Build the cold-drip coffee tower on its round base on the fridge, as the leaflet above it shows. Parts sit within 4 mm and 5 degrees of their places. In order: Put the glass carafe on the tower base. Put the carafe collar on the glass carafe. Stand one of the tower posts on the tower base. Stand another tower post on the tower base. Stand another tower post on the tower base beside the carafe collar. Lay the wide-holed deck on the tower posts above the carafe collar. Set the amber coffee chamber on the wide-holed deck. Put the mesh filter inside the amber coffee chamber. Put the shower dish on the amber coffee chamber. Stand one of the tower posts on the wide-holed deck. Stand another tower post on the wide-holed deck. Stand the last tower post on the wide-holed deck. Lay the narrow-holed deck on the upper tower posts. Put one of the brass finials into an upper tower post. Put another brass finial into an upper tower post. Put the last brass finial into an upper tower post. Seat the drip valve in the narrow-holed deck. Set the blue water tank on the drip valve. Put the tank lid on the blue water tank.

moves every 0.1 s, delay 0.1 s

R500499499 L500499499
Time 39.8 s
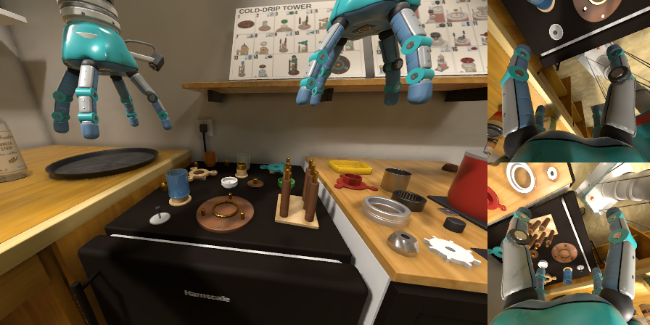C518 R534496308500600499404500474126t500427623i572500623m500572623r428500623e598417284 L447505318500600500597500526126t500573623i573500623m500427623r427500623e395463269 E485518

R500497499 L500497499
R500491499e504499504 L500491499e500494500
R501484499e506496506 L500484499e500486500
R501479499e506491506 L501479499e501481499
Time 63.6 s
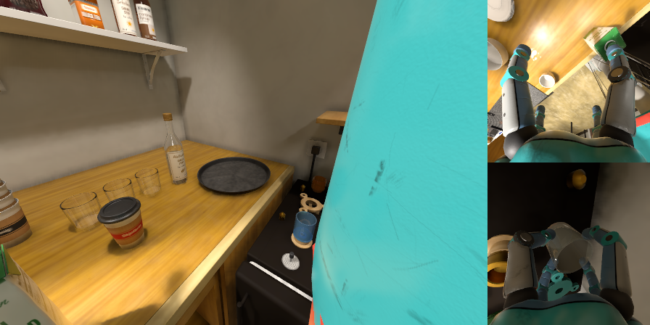C524 R617598384524589538594468514055t500465623i535500623m500534623r466500623e573548299 L399503259500600500554500584126t500573623i573500623m500427623r427500623e395461188 E442525

R497488500i482503495r517503495
R490483500i482503495r517503495
R479482498i482503495r517503495
R469483494i482503495r517503495
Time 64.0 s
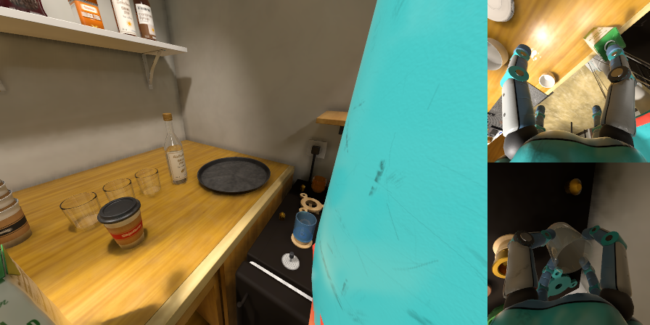C524 R612592384524589538594468514055t500465623i535500623m500534623r466500623e570549298 L399503259500600500554500584126t500573623i573500623m500427623r427500623e395461188 E442525

R461486488i482503495r517503495
R458490480i482503495r517503495
R461492471i482503495r517503495
R469494468499498500500i482503495r517503495
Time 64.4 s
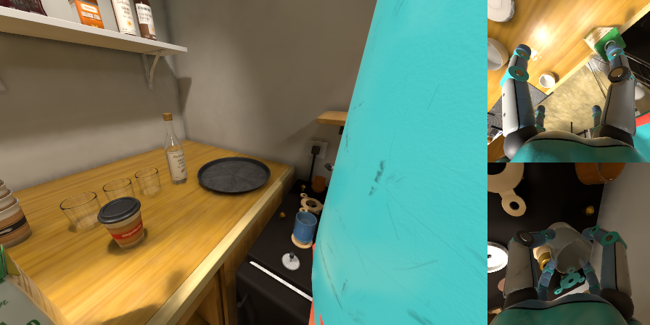C524 R597588377524589538594468514055t500465623i535500623m500534623r466500623e562552291 L399503259500600500554500584126t500573623i573500623m500427623r427500623e395461188 E442525

R479496469497494500500i482503495r517503495
R487498475495489499500i482503495r517503495
R493498483493485499500i482503495r517503495
R496498488493484500500i482503495r517503495
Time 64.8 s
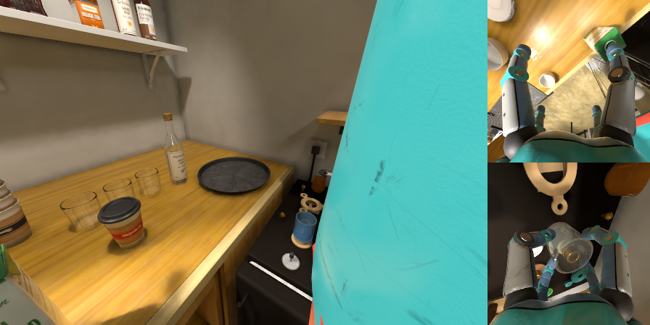C524 R587587365520592535590469531055t500465623i535500623m500534623r466500623e559554278 L399503259500600500554500584126t500573623i573500623m500427623r427500623e395461188 E442525

R497498489493483500500i482503495r517503495
R496498488493483500500i482503495r517503495
R496498487494483500500i482504495r517504495
R496498487495483500500i482504495r517504495
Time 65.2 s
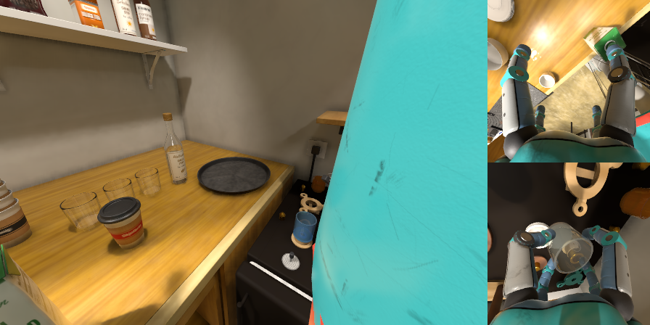C524 R586586360513594530580472553055t500465623i535500623m500534623r466500623e563553276 L399503259500600500554500584126t500573623i573500623m500427623r427500623e395461188 E442525

R496498487495483501500i482504495r517504495
R496498487495482501500i482504495r517504495
R497498487495482501500i482504495r517504495
R497498487496483501500i482504495r517504495
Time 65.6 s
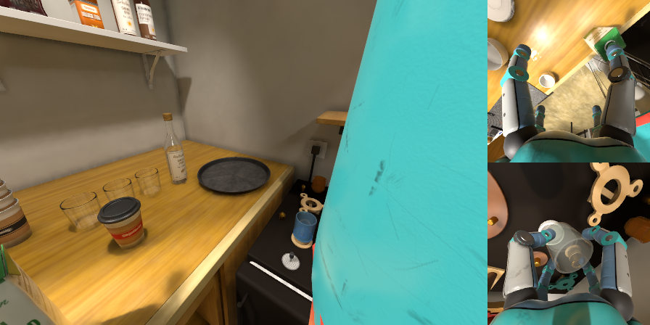C524 R584586354505597525563477574055t500465623i535500623m500534623r466500623e569551272 L399503259500600500554500584126t500573623i573500623m500427623r427500623e395461188 E442525

R497498487496482501500i482504495r517504495
R497499487496482502500i482504495r517504495
R497499487497482502500i482504495r517504495
R497499487497483502500i483504495r517504495
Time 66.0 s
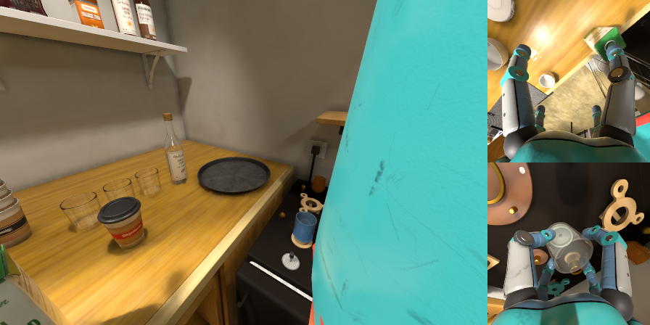C524 R582586348497598520541483590055t500465623i535500623m500534623r466500623e575549268 L399503259500600500554500584126t500573623i573500623m500427623r427500623e395461188 E442525

R497499487497483503500i483504495r517504495
R497498487498482503500i483504495r517504495
R497498487498482503500i483504495r517504495
R497499487499482503500i483504495r517504495
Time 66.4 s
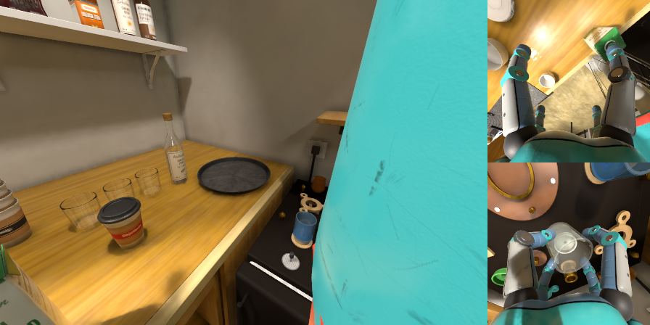C524 R580586342488598514516488598055t500465623i535500623m500534623r466500623e581546265 L399503259500600500554500584126t500573623i573500623m500427623r427500623e395461188 E442525

R497499487499482504500t500507498i483504495r517504495
R497499487499482504500i483504495r517504495
R497499487500482504500i483504495r517504495
R498499487500483504500i483504495r517504495
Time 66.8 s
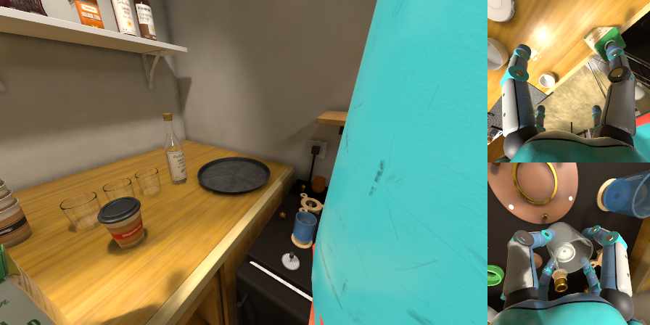C524 R578586337480598508488489599055t500465623i535500623m500534623r466500623e585543261 L399503259500600500554500584126t500573623i573500623m500427623r427500623e395461188 E442525

R498500487500483504500i483504495r517504495
R497500487501482505500i483505495r517505495
R497500487501482505500i483505495r517505495e505495493
R498500487501483505500i483505495m499482495r517505495
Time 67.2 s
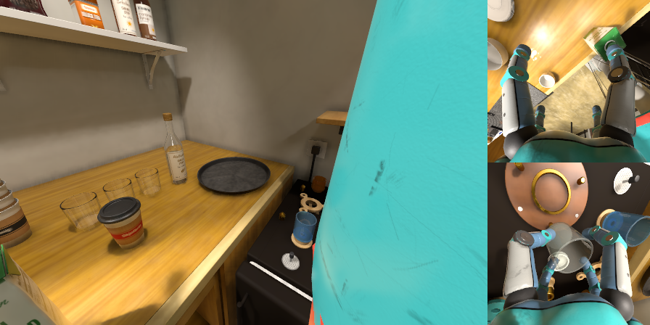C524 R577587331472596503463487592055t500465623i535500623m500534623r466500623e590540258 L399503259500600500554500584126t500573623i573500623m500427623r427500623e395461188 E442525

R497500486502483506500i483505495m499482495r517505495
R498501486502483506500i483505495m499482495r517505495
R498501487503483506500i483505495m499482495r517505495
R498501488503483506500i483505495m499482495r517505495
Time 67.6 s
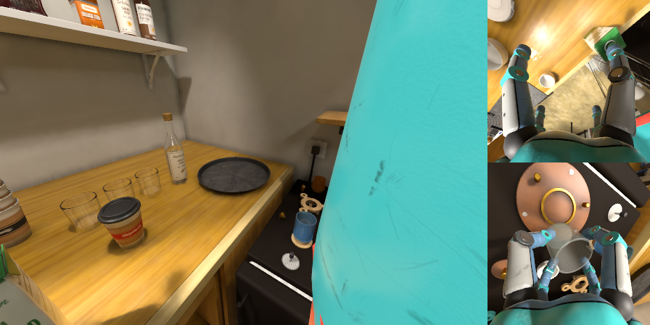C524 R575587325464593497442480579055t500465623i535500623m500534623r466500623e592537255 L399503259500600500554500584126t500573623i573500623m500427623r427500623e395461188 E442525

R498501488503484506500i483505495m499482495r517505495
R498502487504484506500i483505495m499482495r517505495
R497503485504484507500i483505495m499482495r517505495
R497504484502489505500i483505495m499482495r517505495
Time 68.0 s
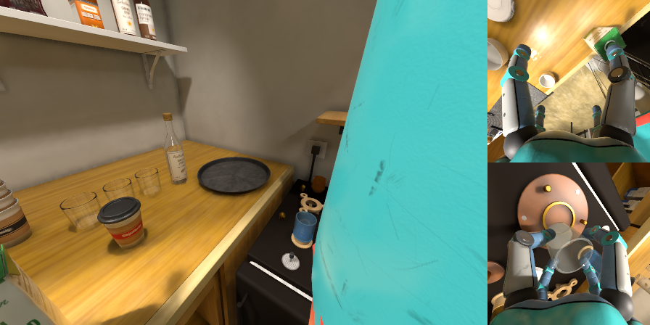C524 R574589319457590492426470560055t500465623i535500623m500534623r466500623e594534252 L399503259500600500554500584126t500573623i573500623m500427623r427500623e395461188 E442525

R497504485500497501500i483505495m499482495r517505495
R498503489i483505495m499482495r517505495e492501489
R499500495500501500500i483505495m499482495r517505495
Ri483505495m499482495r517505495
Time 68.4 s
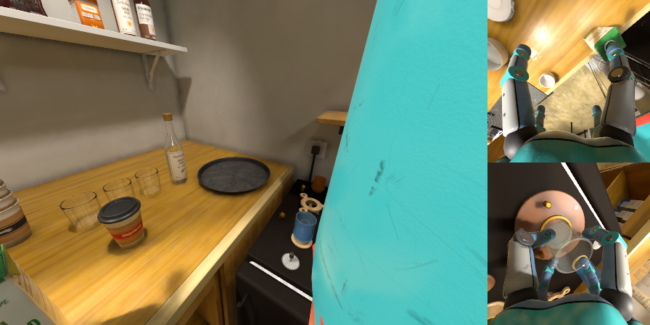C524 R572590314455589490424467556055t500465623i535500623m500534623r466500623e593533247 L399503259500600500554500584126t500573623i573500623m500427623r427500623e395461188 E442525

Ri483505495m499482495r517505495
Ri483505495m499482495r517505495
R500499499500500499500i483505495m499482495r517505495
R499500499500500497500i483505495m499482495r517505495
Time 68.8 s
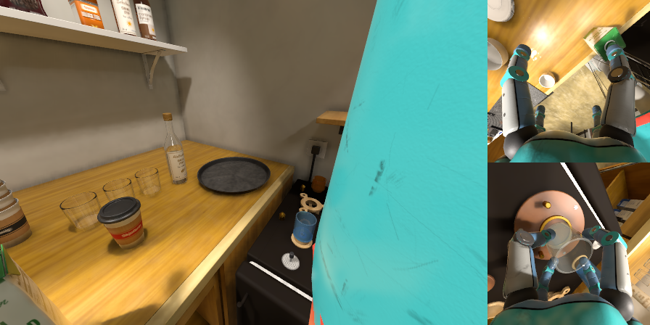C524 R572590314455589490424468556055t500465623i535500623m500534623r466500623e593533247 L399503259500600500554500584126t500573623i573500623m500427623r427500623e395461188 E442525

R498502499501500497500i483505495m499482495r517505495
R498503500501500498500i483506495m499482495r517505495
R499503500i483506495m499482495r517505495
R500504500i483506495m499482495r517505495
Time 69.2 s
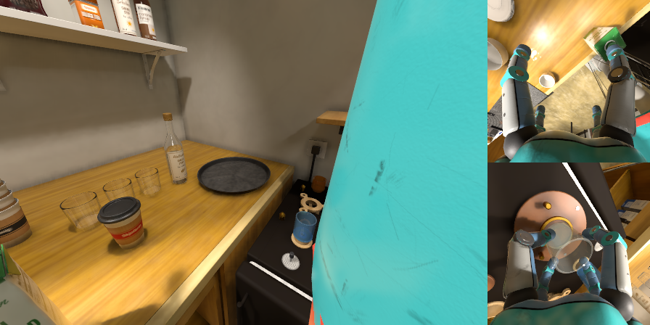C524 R572592314458590491423470556055t500465623i535500623m500534623r466500623e592534247 L399503259500600500554500584126t500573623i573500623m500427623r427500623e395461188 E442525

R500505500i483506495m499482495r517505495
R500504500i483506495m499482495r517505495
R500503499i483506495m499482495r517505495
R500503499i483506495m499482495r517505495
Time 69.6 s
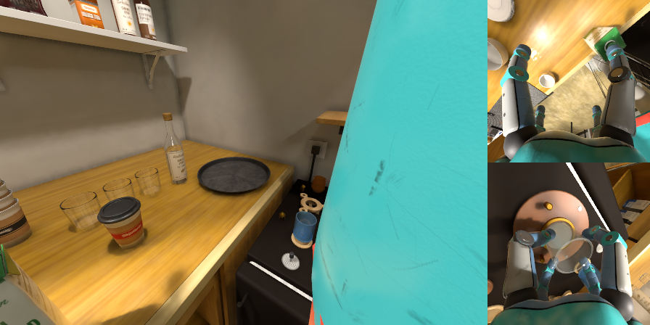C524 R572594314458590491423470556055t500465623i535500623m500534623r466500623e591534247 L399503259500600500554500584126t500573623i573500623m500427623r427500623e395461188 E442525

R501503500i483506495m499482495r517505495
R501502500i483506495m499482495r517505495
R500501500i483506495m499482495r517505495
Ri483506495m499482495r517505495
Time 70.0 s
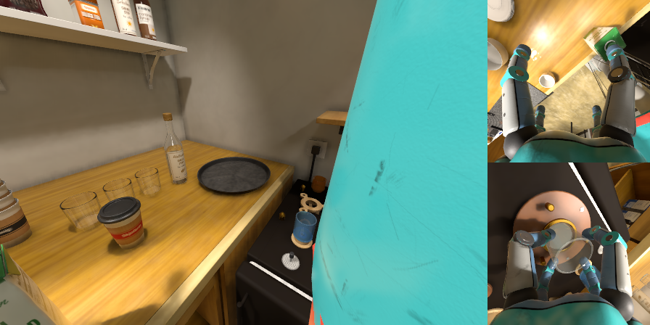C524 R572596313458590491423470556055t500465623i535500623m500534623r466500623e591535247 L399503259500600500554500584126t500573623i573500623m500427623r427500623e395461188 E442525

Ri483506495m499482495r517505496
Ri483506495m499482495r517505496
Ri484504495m499483495r516503496
Rt500503499i492503498m500492498r508502498
Rt500499500i500500501m500500501r500500499
Rt500498500i501500500m500502500r498500500
Rt500497500i502500500m500502500r497500500
Rt500496500i503500499m500503499r497500500
Rt500495500i506500500m500507500r493500500
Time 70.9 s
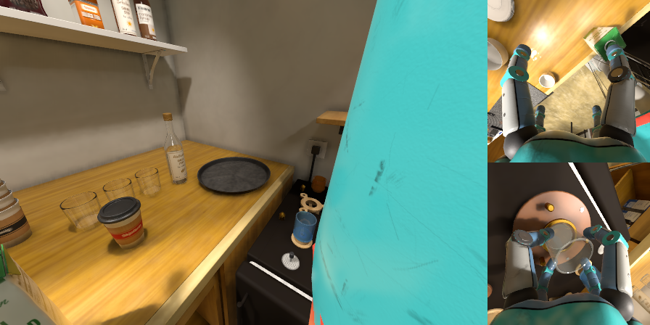C524 R572596313458590491423470556061t500463623i537500623m500537624r463500623e591535247 L399503259500600500554500584126t500573623i573500623m500427623r427500623e395461188 E442525

Rm500506500r494500500
Rt500497500m500504500r496500500
hold
hold
hold
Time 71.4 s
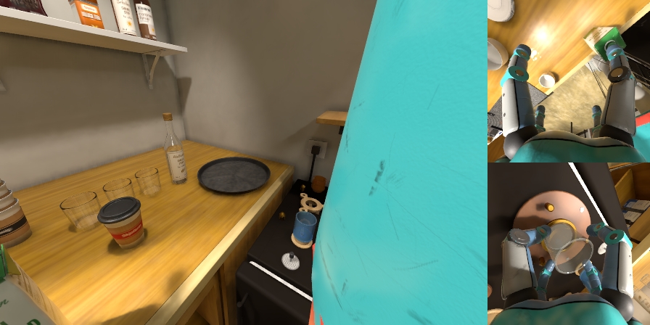C524 R572596313458590491423470556072t500458623i543500623m500543623r458500623e591535247 L399503259500600500554500584126t500573623i573500623m500427623r427500623e395461188 E442525

R501490500t500497501i503500500m500503500r497500500
R501480500
R501475499t500498500
R501475500
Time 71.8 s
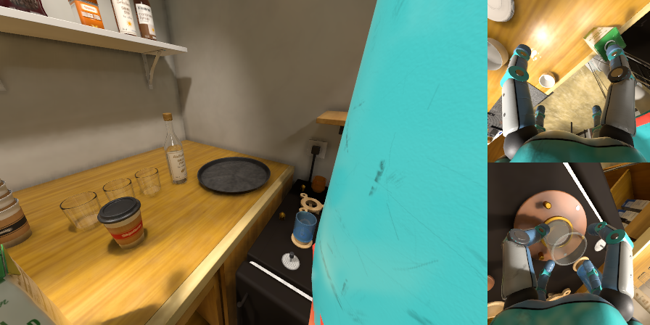C524 R572591313459591491423470556076t500455624i545500623m500545623r456500623e592534247 L399503259500600500554500584126t500573623i573500623m500427623r427500623e395461188 E442525

R505481502
R512488505500500499500
R521495509500500496500e508498508
R530501514501500493500
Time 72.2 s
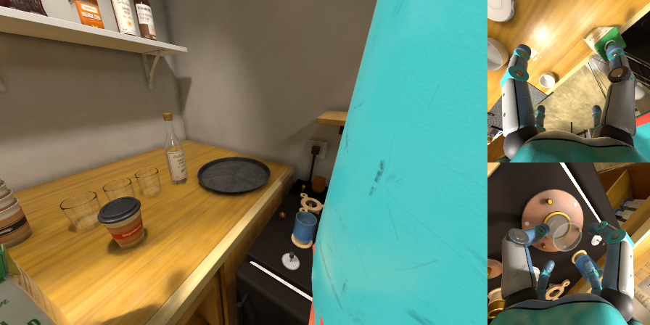C524 R576584315460591491422471556077t500455623i545500623m500545623r455500623e596531247 L399503259500600500554500584126t500573623i573500623m500427623r427500623e395461188 E442525

R538505517502500492500
R543507519502500491500
R545508519502500490500
R546508518503500490500
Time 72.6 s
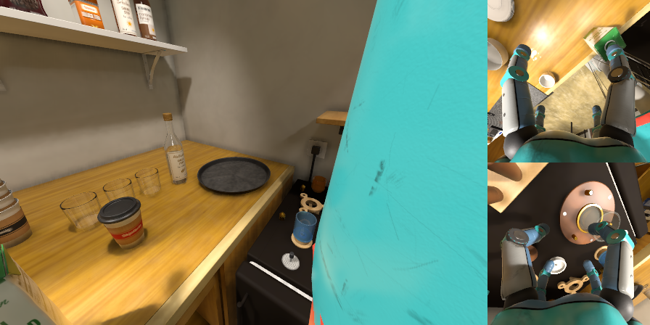C524 R595587324474596494419481555077t500455623i545500623m500545623r455500623e603529256 L399503259500600500554500584126t500573623i573500623m500427623r427500623e395461188 E442525

R547509515503501490500
R547510513502501490500e508497514
R547511511502500490500e506498514
R546511508503500490500
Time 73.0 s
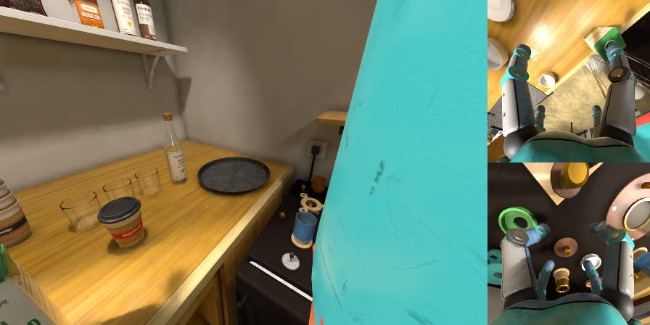C524 R614591330486599497417490555077t500455623i545500623m500545623r455500623e607527261 L399503259500600500554500584126t500573623i573500623m500427623r427500623e395461188 E442525

R540510500502500491500
R533509494502500492500
R524508491501500495500
R515505491
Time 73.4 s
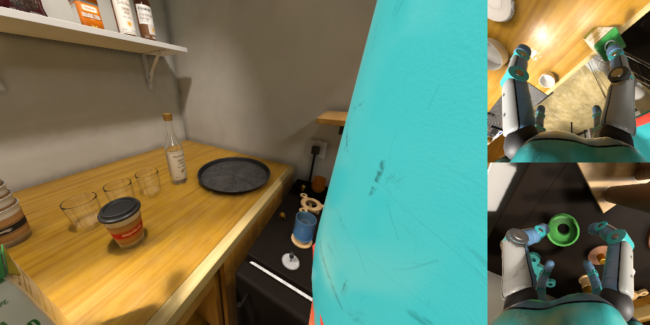C524 R631596329498600500416499555077t500455623i545500623m500545623r455500623e609525263 L399503259500600500554500584126t500573623i573500623m500427623r427500623e395461188 E442525

R507502495500500499500
R502500498
hold
hold
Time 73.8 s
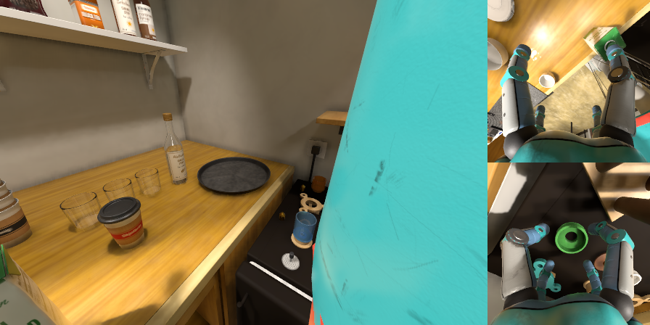C524 R633597327499600500416500555077t500455623i545500623m500545623r455500623e609525263 L399503259500600500554500584126t500573623i573500623m500427623r427500623e395461188 E442525

R498504499
R496509498
R497512498
R498512499
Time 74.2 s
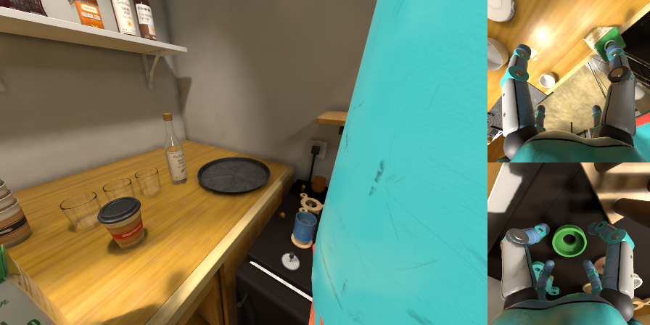C524 R632600327500600500416500555077t500455623i545500623m500545623r455500623e608525263 L399503259500600500554500584126t500573623i573500623m500427623r427500623e395461188 E442525

R499511499
R500509499
R500505500
hold
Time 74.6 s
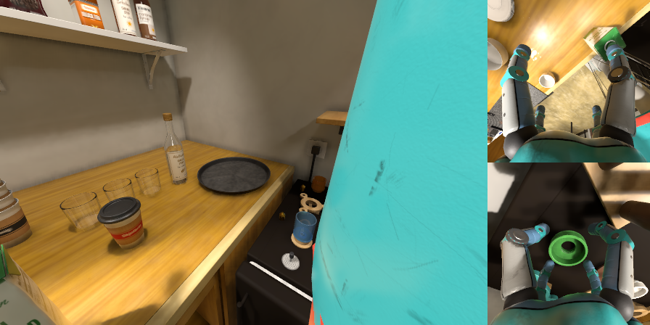C524 R632605327499600500416500555077t500455623i545500623m500545623r455500623e607527264 L399503259500600500554500584126t500573623i573500623m500427623r427500623e395461188 E442525

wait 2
Rt500509500i492500500m500492500r508500500
Rt500512500i488500500m500488500r512500500
Rt500512500i488500500m500488500r512500500
Rt500512500i488500500m500488500r512500500
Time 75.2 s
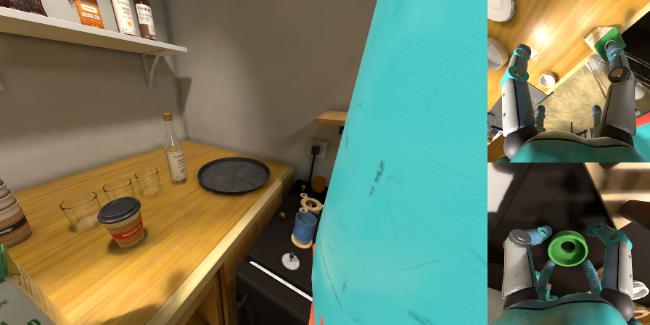C524 R632605327500600500416500555065t500462623i540500624m500540624r460500623e607527264 L399503259500600500554500584126t500573623i573500623m500427623r427500623e395461188 E442525

Rt500504500i496500500m500496500r504500500
Rt500503499i494500498m500493498r506500498
Rt500507497i489500496m500488496r511500496
Rt500509496i487500495m500485495r514500495
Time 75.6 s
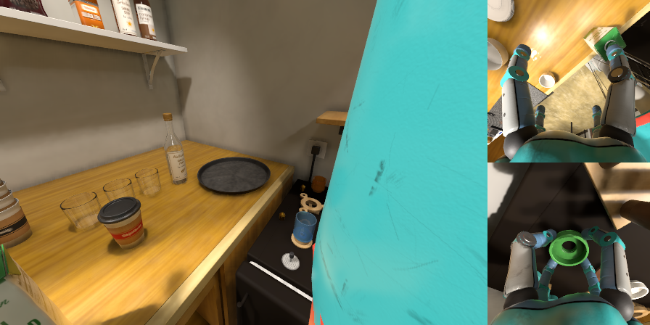C524 R632605327500600500416500555055t500467624i534500624m500535624r466500624e607527264 L399503259500600500554500584126t500573623i573500623m500427623r427500623e395461188 E442525

Rt500509497i488500496m500487496r513500496
hold
hold
R500492501
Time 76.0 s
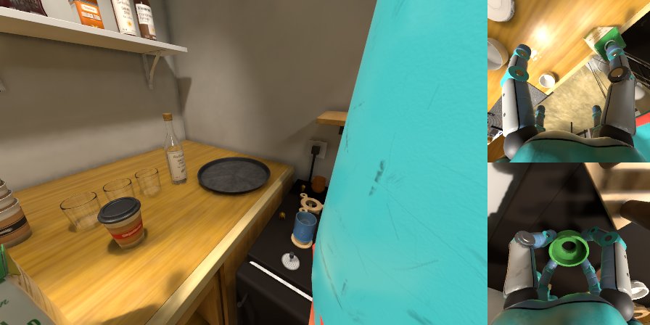C524 R632605327500600500416500555053t500467623i533500623m500534623r467500623e607527264 L399503259500600500554500584126t500573623i573500623m500427623r427500623e395461188 E442525

R498485502
R493482506
R486481509
R477480507e497502495
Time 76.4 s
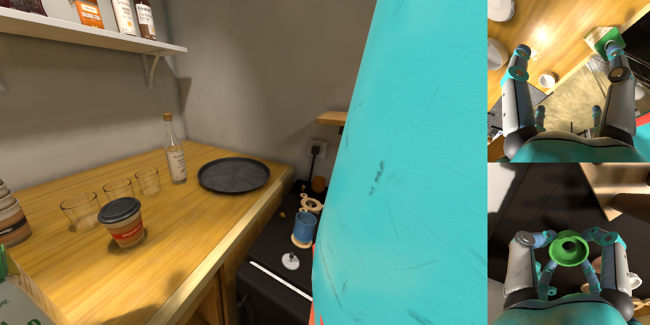C524 R630599329500600500416500555053t500467623i533500623m500534623r467500623e608526263 L399503259500600500554500584126t500573623i573500623m500427623r427500623e395461188 E442525

R469479502
R462480496
R457482491
R455485487
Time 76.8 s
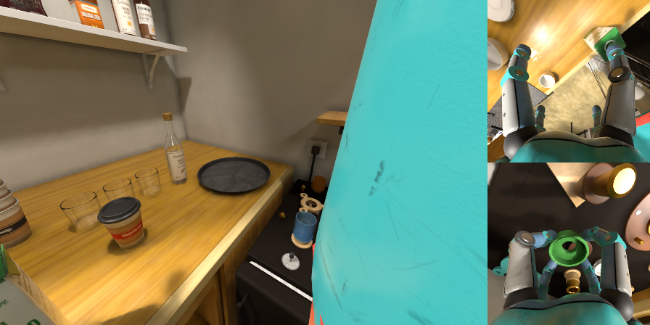C524 R615591329500600500416500555053t500467623i533500623m500534623r467500623e606527259 L399503259500600500554500584126t500573623i573500623m500427623r427500623e395461188 E442525

R455487485
R455488485e484508483
R456489484
R456491484
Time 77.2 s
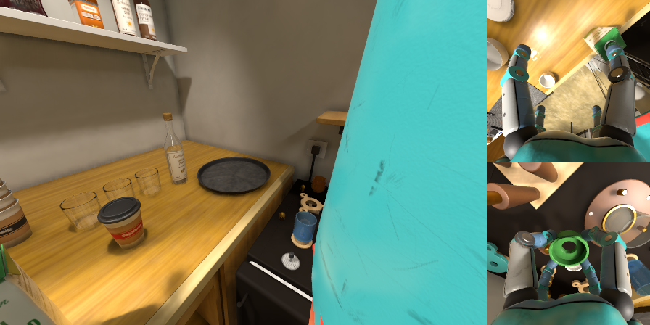C524 R592585321500600500416500555053t500467623i533500623m500534623r467500623e599530250 L399503259500600500554500584126t500573623i573500623m500427623r427500623e395461188 E442525

R457492484
R462495486
R469498489
R477500492
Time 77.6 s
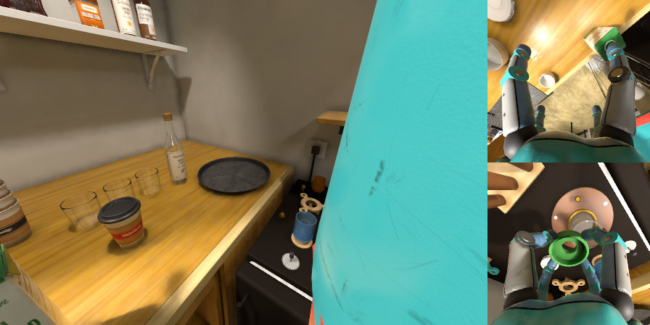C524 R577583316500600500417500555053t500467623i533500623m500534623r467500623e594532246 L399503259500600500554500584126t500573623i573500623m500427623r427500623e395461188 E442525

R484501494
R492501496
hold
R500499500
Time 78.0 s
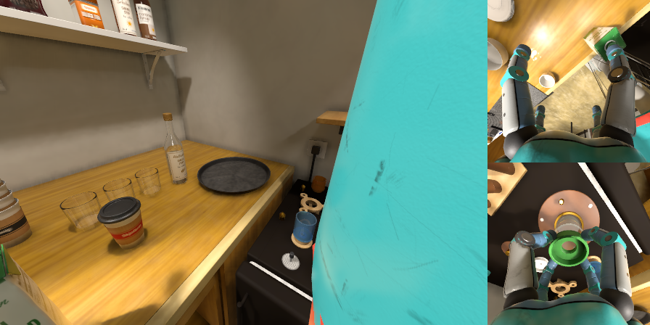C524 R571584314499600500417500555053t500467623i533500623m500534623r467500623e590534244 L399503259500600500554500584126t500573623i573500623m500427623r427500623e395461188 E442525

hold
hold
R501502499
R501504498e495501497
R501505498
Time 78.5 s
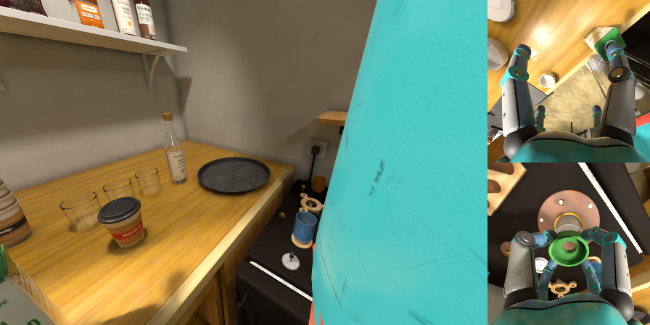C524 R571584313499600500416500555053t500467623i533500623m500534623r467500623e590534244 L399503259500600500554500584126t500573623i573500623m500427623r427500623e395461188 E442525

R500505500
R500504500
R500504500
R500505500
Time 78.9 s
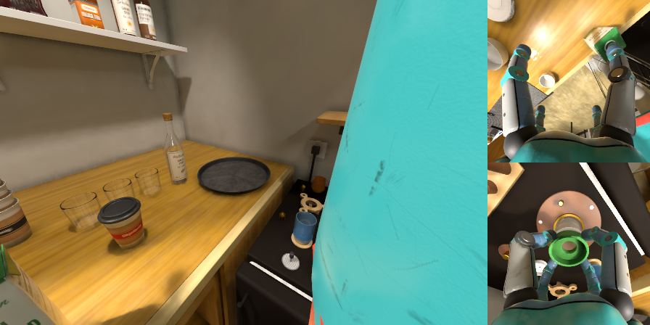C524 R571587313499600500416500555053t500467623i533500623m500534623r467500623e588534243 L399503259500600500554500584126t500573623i573500623m500427623r427500623e395461188 E442525

R500505500
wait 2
Rt500506498i491499498m499490497r509499498
Rt500502499i497500499m500497499r503500499
Rt500499500i501500500m500501500r499500500
Rt500498500i502500500m500502500r498500500
Rt500497500i503500500m500503500r497500500
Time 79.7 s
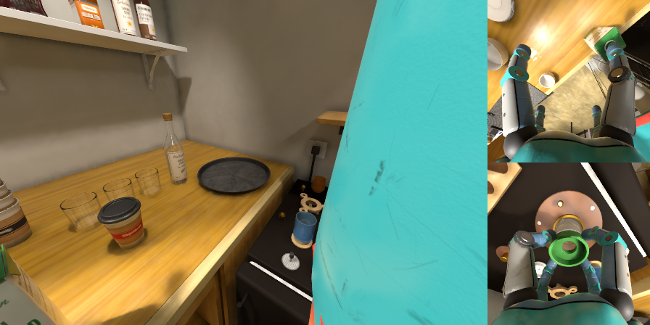C524 R571589313499600500416500555056t500466623i534500623m500535623r465500623e588534243 L399503259500600500554500584126t500573623i573500623m500427623r427500623e395461188 E442525

Rt500496500i504500500m500504500r496500500
Rt500495500i505500500m500505500r495500500
hold
Rm500502500
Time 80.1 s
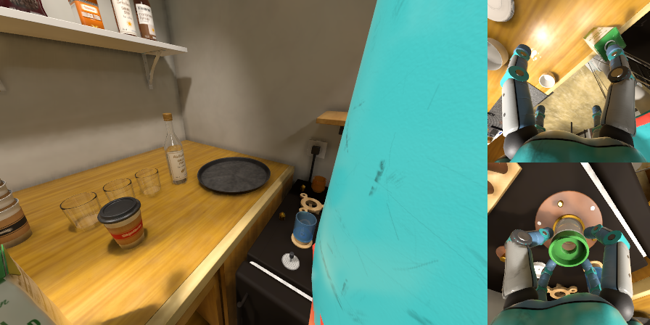C524 R571589313499600500416500555066t500460623i539500623m500540623r460500623e588534243 L399503259500600500554500584126t500573623i573500623m500427623r427500623e395461188 E442525

Ri502500500
R500498500
R500493500
R500488500
R500485500
